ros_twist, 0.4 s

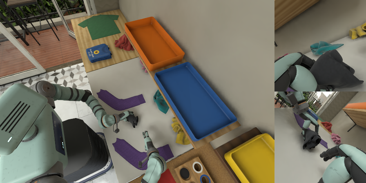R 513 -171 837, -1 28 -96, 28 92 26, 81, tips 12 -11 103, 18 88 105, 3 89 105. L 496 12 803, 48 -21 -85, -84 -41 -37, 20, tips 12 -21 105, 18 -54 106, 3 -53 105. Base. Camera 403 -276 1696, 21 46 -86, 91 -40 1

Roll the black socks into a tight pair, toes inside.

right_twist: {linear: {x: 0.000, y: 0.000, z: 0.000}, angular: {x: 0.00, y: 0.00, z: 0.00}}
right_gripper: {position: 0.080}
right_thumb: {thumb_x: 0.000, thumb_y: 0.000, thumb_z: 0.000}
right_index: {index_x: 0.000, index_y: 0.000, index_z: 0.000}
right_middle: {middle_x: 0.000, middle_y: 0.000, middle_z: 0.000}
left_twist: {linear: {x: -0.011, y: -0.004, z: 0.012}, angular: {x: 0.28, y: -0.07, z: -0.04}}
left_gripper: {position: 0.004}
left_thumb: {thumb_x: 0.000, thumb_y: 0.000, thumb_z: 0.000}
left_index: {index_x: 0.000, index_y: 0.000, index_z: 0.000}
left_middle: {middle_x: 0.000, middle_y: 0.000, middle_z: 0.000}
cmd_vel: {linear: {x: 0.000, y: 0.000}, angular: {z: 0.000}}
